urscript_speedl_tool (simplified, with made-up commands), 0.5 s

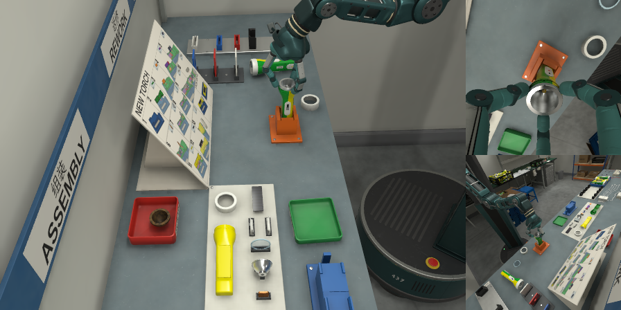R 124 706 958, 0 100 0, 100 0 -4, 48, tips 0 -31 152, 29 17 152, -29 17 152. Base. Camera 878, -2 72 70, 100 3 0

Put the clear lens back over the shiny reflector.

speedl(in_tool([0.078, 0.017, -0.045, 0.00, 0.00, 0.15]), a=5)
rq_move(135)
set_thumb([0.000, -0.025, 0.000])
set_index([0.017, 0.011, 0.001])
set_middle([-0.018, 0.012, 0.001])
set_base([0.000, 0.000, 0.000])
